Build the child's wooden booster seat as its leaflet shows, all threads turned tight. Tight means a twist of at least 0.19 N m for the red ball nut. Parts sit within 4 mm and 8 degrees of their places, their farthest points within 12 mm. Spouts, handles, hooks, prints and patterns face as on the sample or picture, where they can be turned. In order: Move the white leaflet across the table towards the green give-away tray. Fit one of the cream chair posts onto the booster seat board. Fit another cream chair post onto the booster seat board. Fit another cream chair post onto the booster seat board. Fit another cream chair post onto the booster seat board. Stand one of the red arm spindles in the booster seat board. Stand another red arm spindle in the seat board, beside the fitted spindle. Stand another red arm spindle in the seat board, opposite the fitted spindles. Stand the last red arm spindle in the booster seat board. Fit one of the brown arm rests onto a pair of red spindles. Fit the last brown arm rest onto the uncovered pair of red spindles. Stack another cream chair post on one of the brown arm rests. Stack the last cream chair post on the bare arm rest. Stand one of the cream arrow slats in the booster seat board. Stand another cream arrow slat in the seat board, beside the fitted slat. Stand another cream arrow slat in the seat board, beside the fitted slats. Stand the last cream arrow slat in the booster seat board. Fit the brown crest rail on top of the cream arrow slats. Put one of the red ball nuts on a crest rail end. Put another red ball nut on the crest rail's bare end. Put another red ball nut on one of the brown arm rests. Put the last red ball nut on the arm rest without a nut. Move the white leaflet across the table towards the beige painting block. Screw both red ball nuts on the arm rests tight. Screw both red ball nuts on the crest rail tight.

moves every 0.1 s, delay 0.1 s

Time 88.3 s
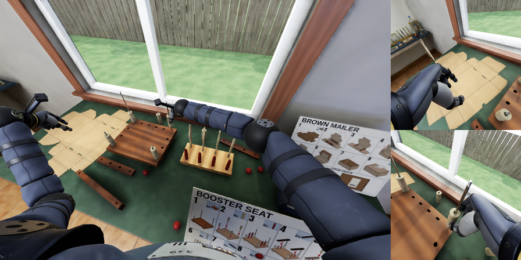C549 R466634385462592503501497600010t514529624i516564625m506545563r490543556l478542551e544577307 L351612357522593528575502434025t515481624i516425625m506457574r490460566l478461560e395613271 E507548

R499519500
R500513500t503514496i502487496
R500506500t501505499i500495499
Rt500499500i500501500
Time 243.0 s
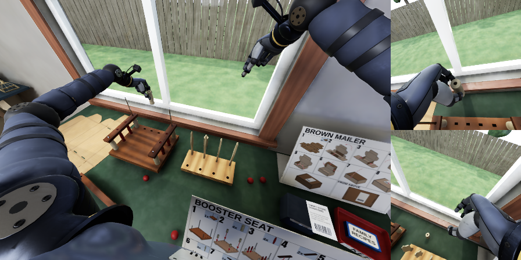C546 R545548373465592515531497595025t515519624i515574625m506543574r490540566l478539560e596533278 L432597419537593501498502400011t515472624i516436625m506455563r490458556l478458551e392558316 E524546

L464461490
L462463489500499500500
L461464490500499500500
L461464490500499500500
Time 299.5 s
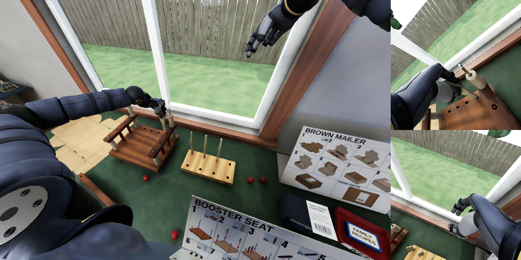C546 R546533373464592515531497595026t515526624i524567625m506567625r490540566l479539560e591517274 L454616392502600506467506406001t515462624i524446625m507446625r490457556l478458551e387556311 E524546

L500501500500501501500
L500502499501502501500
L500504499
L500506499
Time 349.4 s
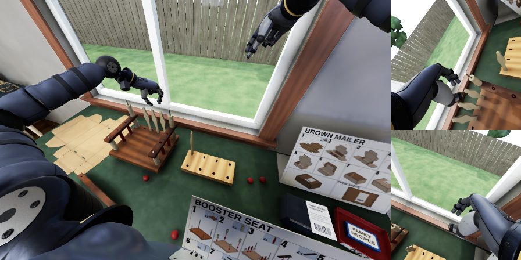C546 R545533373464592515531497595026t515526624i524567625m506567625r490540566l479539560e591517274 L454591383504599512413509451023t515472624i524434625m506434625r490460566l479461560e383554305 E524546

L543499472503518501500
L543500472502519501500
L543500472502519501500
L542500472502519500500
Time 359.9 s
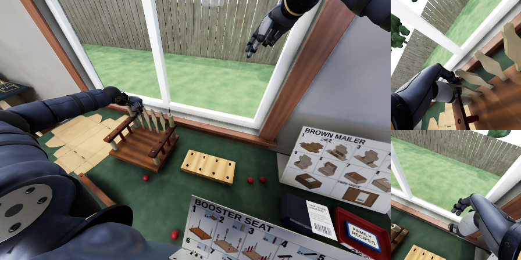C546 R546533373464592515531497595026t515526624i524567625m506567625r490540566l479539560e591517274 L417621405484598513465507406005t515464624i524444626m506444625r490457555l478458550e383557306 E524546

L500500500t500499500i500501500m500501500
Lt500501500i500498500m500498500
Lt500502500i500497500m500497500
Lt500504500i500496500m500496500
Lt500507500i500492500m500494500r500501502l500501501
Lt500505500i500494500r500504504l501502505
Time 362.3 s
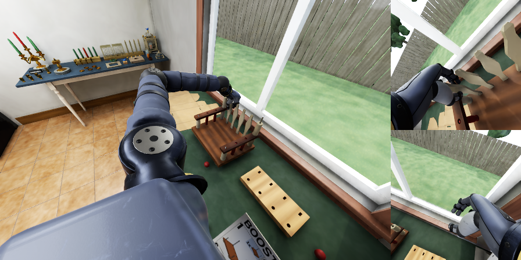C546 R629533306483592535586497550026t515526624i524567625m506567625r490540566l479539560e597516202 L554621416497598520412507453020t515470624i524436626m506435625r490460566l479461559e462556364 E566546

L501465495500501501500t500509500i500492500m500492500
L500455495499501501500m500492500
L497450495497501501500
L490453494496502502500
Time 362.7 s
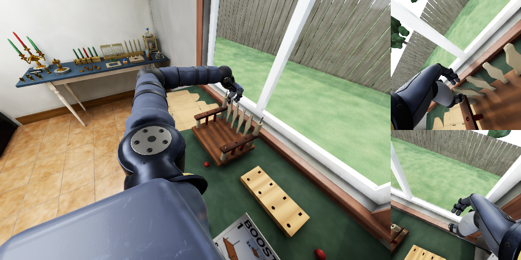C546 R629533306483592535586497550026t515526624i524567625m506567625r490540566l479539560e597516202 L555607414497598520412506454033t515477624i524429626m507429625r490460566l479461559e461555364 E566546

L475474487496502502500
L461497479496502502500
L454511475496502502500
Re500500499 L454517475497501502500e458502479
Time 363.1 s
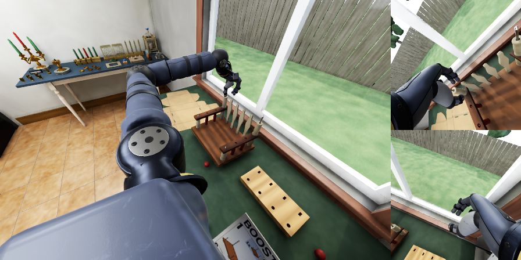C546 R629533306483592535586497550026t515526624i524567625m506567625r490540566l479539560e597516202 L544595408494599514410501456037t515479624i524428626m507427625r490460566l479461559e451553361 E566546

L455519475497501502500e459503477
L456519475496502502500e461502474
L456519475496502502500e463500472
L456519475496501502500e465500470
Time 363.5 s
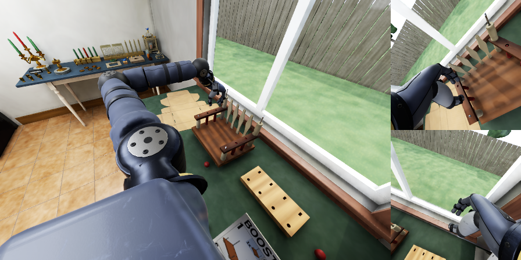C546 R629533306483592535586497550026t515526624i524567625m506567625r490540566l479539560e597517202 L524603397492599510409497458037t515479624i524428626m507427625r490460566l479461559e433554350 E566546

L455519475496501502500e467500467
L455519475496501502500e468500465
L456518475497502502500e471499464
L456518475497502501500e474499463
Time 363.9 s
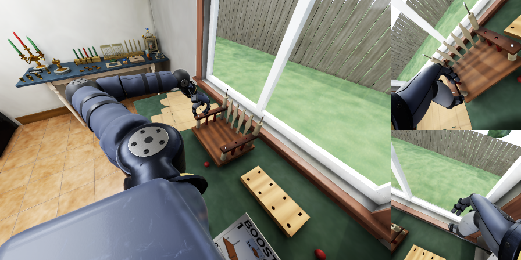C546 R629533306483592535586497550026t515526624i524567625m506567625r490540566l479539560e597516202 L504611386490599505409492460037t515479624i524428626m507427625r490460566l479461559e418554336 E566546

L456519476496501501500e476499461
L456519476496501502500e478499461
L456520476496502502500e482500461
L458523477497502502500e486501465
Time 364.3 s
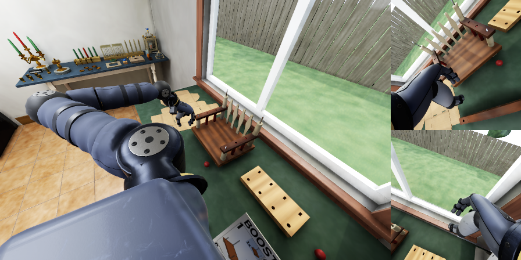C546 R629533306483592535586497550026t515526624i524567625m506567625r490540566l479539560e597517202 L482621373487599500408488463037t515479624i524428626m507427625r490460566l479461559e405554314 E566546

L468533482497501502500e492497479
L479543488496501502500e501486503
L488548495496502502500e507488520
L495547499497501502500e508504523
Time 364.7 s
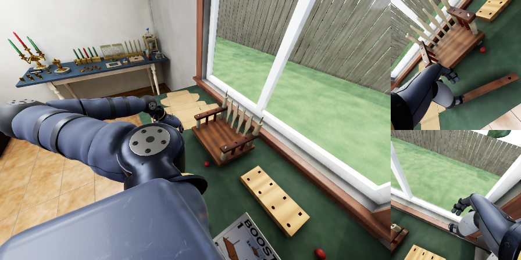C546 R629532306483592535586497550026t515526624i524567625m506567625r490540566l479539560e597516202 L469637366485599495407484466037t515479624i524428626m507427625r490460566l479461559e405551314 E566546

L498536500
L499523499
L499510498
L500502499500501500500
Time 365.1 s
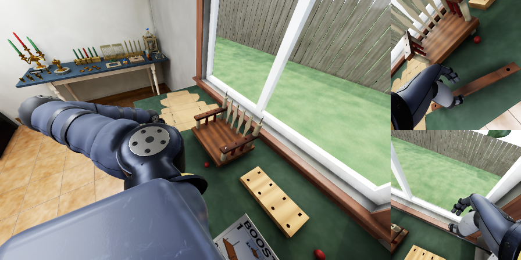C546 R629534306483592535586497550026t515526624i524567625m506567625r490540566l479539560e597517202 L468652366484598493407482467037t515479624i524428626m507427625r490460566l479461559e406555317 E566546

hold
hold
L499506499
L497512498
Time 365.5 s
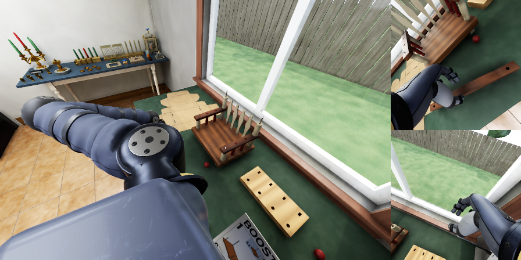C546 R629534306483592535586497550026t515526624i524567625m506567625r490540566l479539560e597517202 L468652366484598493407482468037t515479624i524428626m507427625r490460566l479461559e406556318 E566546

L497516498
L497518498
L497516498
L498512498
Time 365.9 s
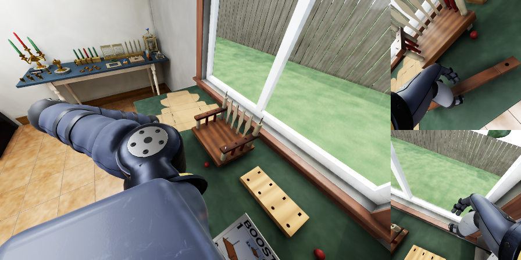C546 R629534306483592535586497550026t515526624i524567625m506567625r490540566l479539560e597517202 L467659365484598493407482468037t515479624i524428626m507427625r490460566l479461559e407558319 E566546

L499506499
hold
L500500500
Lt500495500i500506500m500504500
Lt500494500m500510500
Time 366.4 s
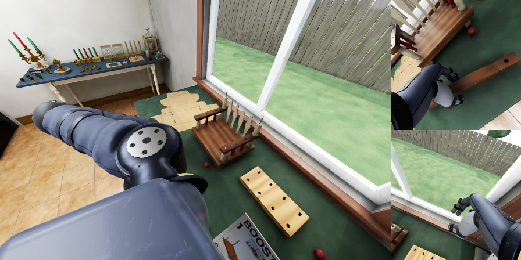C546 R629534306483592535586497550026t515526624i524567625m506567625r490540566l479539560e597517202 L466662365484598493407482468037t515479624i524428626m507427625r490460566l479461559e407560320 E566546

Li500507500m500505500
Lt500495500i500505500m500505500
Lt500496500m500500499
Lt500500499m500501500
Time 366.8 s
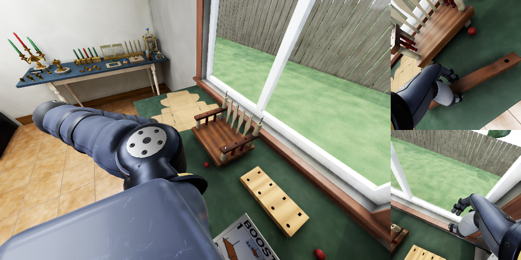C546 R629534306483592535586497550026t515526624i524567625m506567625r490540566l479539560e597517202 L466662365484598493407482468024t515473624i524435626m507434625r490460566l479461559e407560320 E566546

Lt501487496i499508497m499507497r500500499l500500499
Lt502475491i498514495m499513495r500500497l501500497
Lt504468487i497517493m499516493
Lt504467486i497517493r500500497
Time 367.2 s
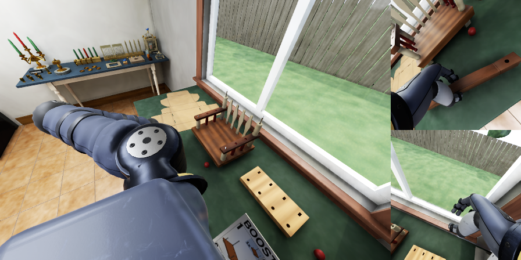C546 R629534306483592535586497550026t515526624i524567625m506567625r490540566l479539560e597517202 L466662365484598493407482468019t515471624i524437625m506436624r490460564l479461558e407560319 E566546

Li498518493m499515493r500500497l501500497
Lt504469488i498517494m500515494
Lt503472489i498516494m500513494r500500497
L500498500t503477492i498513496m500511496r500500497l500500498
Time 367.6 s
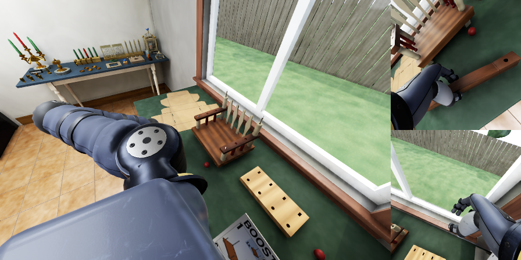C546 R629534306483592535586497550026t515526624i524567625m506567625r490540566l479539560e597517202 L466662365484598493407482468018t515470624i523437625m506437625r491460561l480461555e407560320 E566546

L500489500t502480494i499511497m499509497
L501477500t502483495i499510497m499508497r499499497l500499498e495491491
Re499502501 L502464499t501486496i499509497m499507497e496477492
L505454501500499500500t501489497i499508498m500506498l500499499e498466495
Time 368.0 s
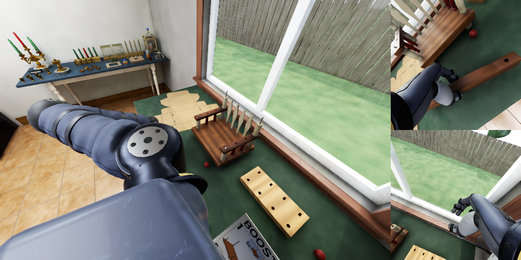C546 R629533306483592535586497550026t515526624i524567625m506567625r490540566l479539560e597517202 L466654365484598494407482467019t515470624i524437626m506436625r490460558l479460552e406553317 E566546

L519455506500498500500t501490498i499507498r500499499l500499499e505471507
L534462511500498499500
L541467515500498499500t501489497r500498499l500499499
L542470516500498500500t501489497m499505498
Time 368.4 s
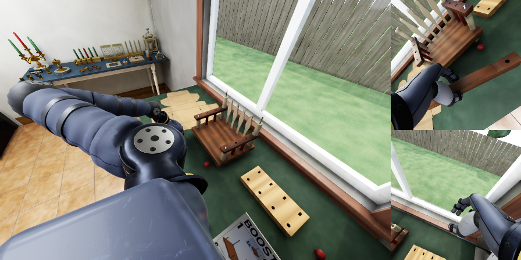C546 R629533306483592535586497550026t515526624i524567625m506567625r490540566l479539560e597517202 L477636368485599493408483465020t515472624i524437626m507436625r490459557l479459551e409544323 E566546

L543470515500498500500t501490497i499506498l500499500e514499525
L543469515501498499500e516504525
L543468515501497499500t501489497m500505498e517504525
L543469515t501486496i499508497m500506497
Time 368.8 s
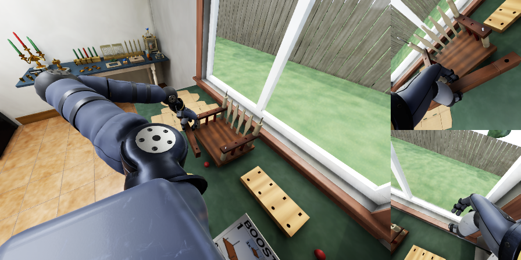C546 R629533306483592535587497550026t515526624i524567625m506567625r490540566l479539560e597517202 L496623375485599494409484462020t515472624i524437626m506436625r490457556l478458551e417545334 E566546

L543469515500498499500t502484495i498509497m500508496
L542469515500498499500t502483495
L542469515501498499500t502481494i498510497m500509497
L543469515501498499500t502479493i499511496m500509496
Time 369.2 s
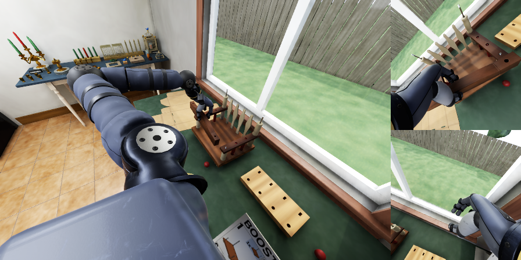C546 R629533306483592535586497550026t515526624i524567625m506567625r490540566l479539560e597516202 L515609382486599493410485459019t515471624i523437625m506437625r490457556l478458551e428547346 E566546

L543469515501498500500
L543469515500498500500
L542469515500498499500t502480494i498511497
L542468515501498499500
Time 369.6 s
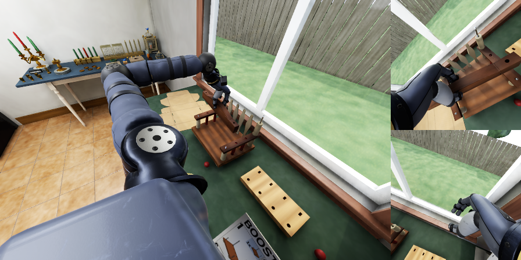C546 R629533306483592535586497550026t515526624i524567625m506567625r490540566l479539560e597516202 L534595388487599493411485456019t515471624i524438625m507436625r490457556l478458551e445551358 E566546

L543468515501498499500
L543469515501498499500t502483495i498510497m499508497
Re500500499 L543469515501498500500t501485495i499509497m499507497e551500513
L541474514501498500500t501486496i499508497
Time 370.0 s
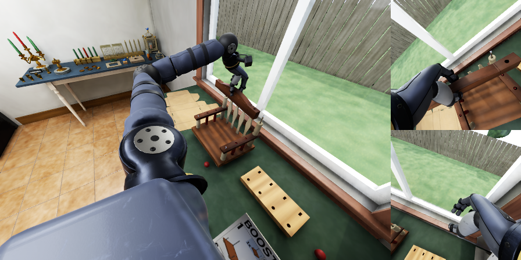C546 R629533306483592535587497550026t515526624i524567625m506567625r490540566l479539560e597516202 L551583394489599493412487454019t515471624i524437626m507436625r490457556l478458551e462554364 E566546

L529499510501498499500t501487497m500506498
L515526505501498499500
L504531502t502484495m500507497
L499523500
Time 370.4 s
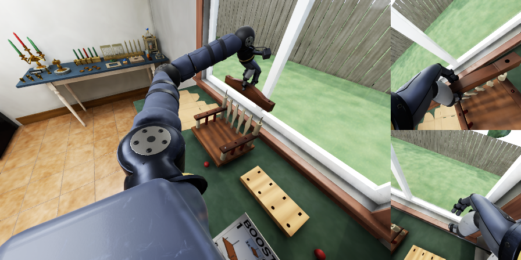C546 R629533306483592535586497550026t515526624i524567625m506567625r490540566l479539560e597516202 L564585399489599493414487451020t515471624i524438625m507436625r490457556l478458551e475555366 E566546

L499512500t502485495m499507497
hold
L500499499t502483495i498510497m499508497
Lt502481494i498511497m499509496
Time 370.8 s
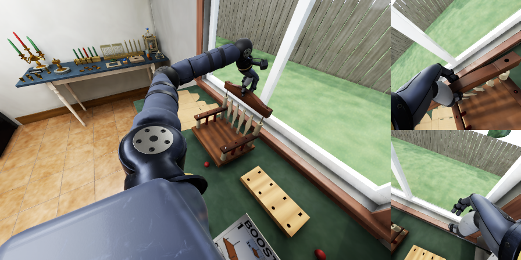C546 R629533306483592535586497550026t515526624i524567625m506567625r490540566l479539560e597516202 L564589399489599494414488450019t515471624i524437625m506436625r490457556l478458551e474556366 E566546

Lt502480494m500510496
hold
hold
L499499499t502482494m499509496
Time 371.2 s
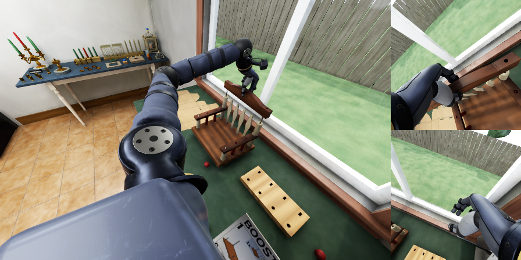C546 R629533306483592535586497550026t515526624i524567625m506567625r490540566l479539560e597516202 L564589399490599494414488450019t515471624i524437626m507436625r490457556l478458551e474556366 E566546

Lt502484495i499510497m499508497
Lt501485496i499509497
Lt501486496m500507497
Li498508497
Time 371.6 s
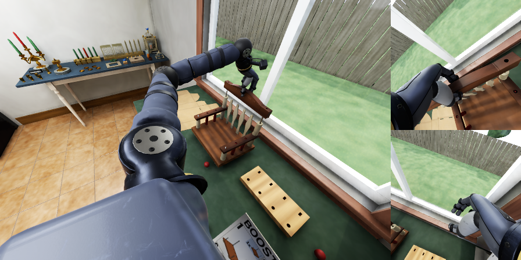C546 R629533306483592535586497550026t515526624i524567625m506567625r490540566l479539560e597516202 L564589399489599494414488450019t515471624i524437626m506436625r490457556l478458551e474556366 E566546

L500499500500499499500t501487496
L500497499500499498500
L500497499500499498500t502485496m499507497
L500498499t502482495i499510497m499508497
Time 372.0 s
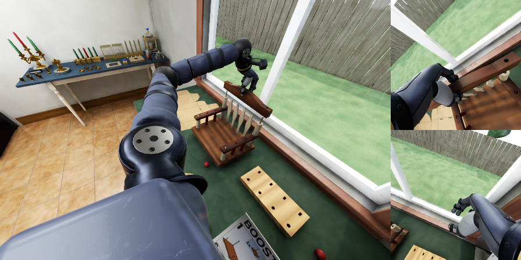C546 R629533306483592535586497550026t515526624i524567625m506567625r490540566l479539560e597516202 L564589399491599494414489450019t515471624i523437625m507437625r490457556l478458551e473556366 E566546

L500499499500500499500t502480493m499509496
Li499511496
Lt502481494i498511497
L500499500500501501500
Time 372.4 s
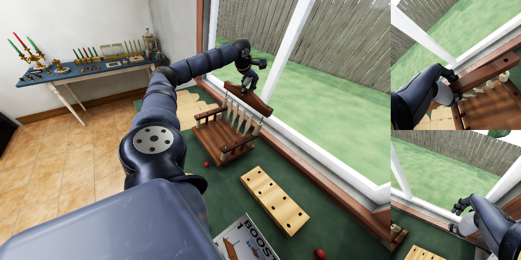C546 R629533306483592535586497550026t515526624i524567625m506567625r490540566l479539560e597516202 L564589399493600493414490449019t515471624i524437625m506436625r490457556l478458551e472556366 E566546

hold
L501499499500501501500
Lt501484495i499510497m500508497
Lt501485496i499509497m500507497
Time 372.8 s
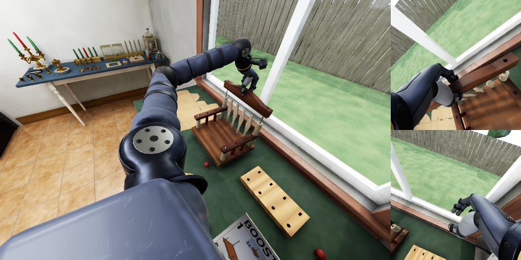C546 R629533306483592535586497550026t515526624i524567625m506567625r490540566l479539560e597516202 L564589399491599493414489450019t515471624i523437626m506437625r490457556l478458551e473556366 E566546

hold
Lt501486496i499508497
Lt501486496m499506497
L499499500499500499500
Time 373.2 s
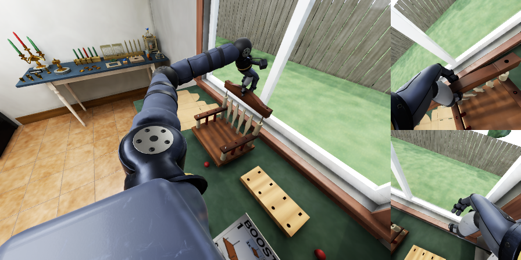C546 R629533306483592535586497550026t515526624i524567625m506567625r490540566l479539560e597516202 L564589399491599494414489451019t515471624i523438626m507437625r490457556l478458551e473556366 E566546

L499500500499500498500t501485495m500507497
L499500500499500498500t502482495i499510497m500508497
L499501500t502480494i498511497m500509497
L499504500t502478493i498512496m499510496
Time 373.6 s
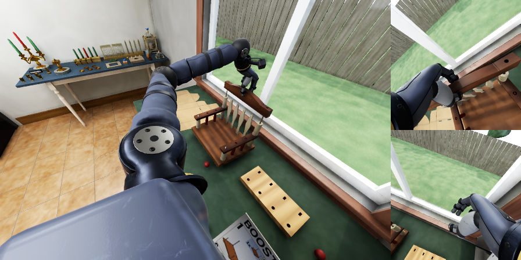C546 R629533306483592535586497550026t515526624i524567625m506567625r490540566l479539560e597516202 L564589399493599492414490451019t515471624i524437625m507436624r490457556l478458551e472556366 E566546

L500506499t502479493
L500506499t502482494i499511496
L500504499t502483495i499510497m500509497
Lt501484495m500508497
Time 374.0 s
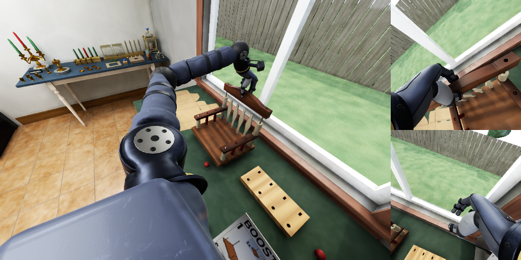C546 R629533306483592535586497550026t515526624i524567625m506567625r490540566l479539560e597516202 L564591399493599492413490451019t515471624i524437626m506436625r490457556l478458551e472556366 E566546

L500499500i498509497
Lt501486496m499507497
Lt501487496i499508497
hold
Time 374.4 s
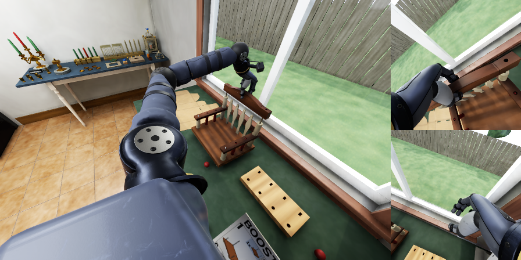C546 R629533306483592535586497550026t515526624i524567625m506567625r490540566l479539560e597516202 L564592399493599492414490451019t515471624i523437625m506436625r490457556l478458551e472556366 E566546

hold
L500499499t501483495i498509497m500508496
Lt502480494i498510497m500509496
Lt502479493i498511497m500510496
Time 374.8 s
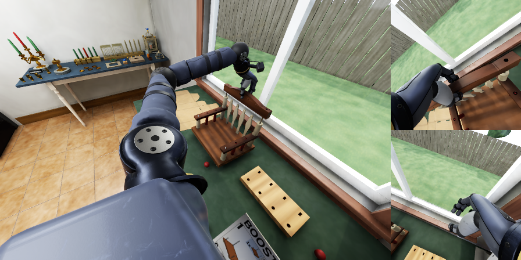C546 R629533306483592535586497550026t515526624i524567625m506567625r490540566l479539560e597516202 L564592399493599492413490451019t515471624i523437625m506437624r490457556l478458551e472556366 E566546

Lt502478493i499512497
Li499512496
Lt502480494
L500501499501500501500t501483495i498510497m499509497
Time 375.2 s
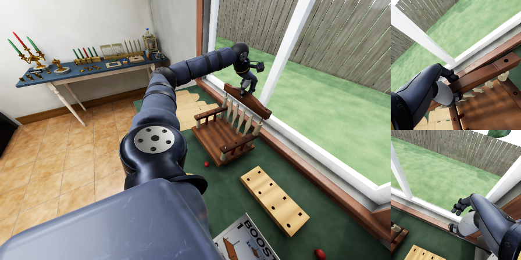C546 R629533306483592535586497550026t515526624i524567625m506567625r490540566l479539560e597516202 L564592399493599492414490451019t515471624i524438626m506437625r490457556l478458551e472556366 E566546

L501503499t501485496i498509497m499507497
L501505499t501486496i498508497
L500507499500500501500t501488497i499507498m500506498
L499508499t501489497m500505498
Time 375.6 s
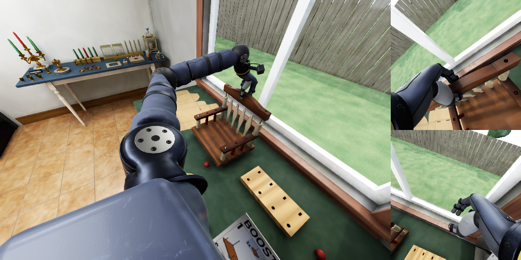C546 R629533306483592535586497550026t515526624i524567625m506567625r490540566l479539560e597516202 L564594399492599493414490451019t515471624i523438625m506437625r490457556l478458551e472557366 E566546

L500508500t501488497
L500509500
L500509499
L500508499
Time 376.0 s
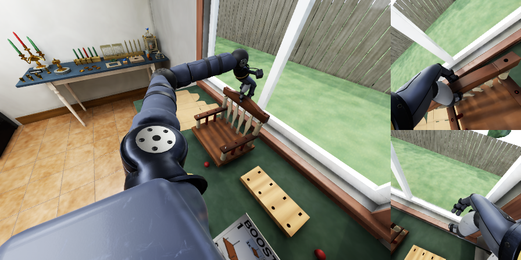C546 R629533306483592535586497550026t515526624i524567625m506567625r490540566l479539560e597516202 L564598399491599493414489451020t515471624i524437626m506437625r490457556l478458551e472557365 E566546

L499507500t501489497i499507498
L499507500
L500505499
L500503499t500488497
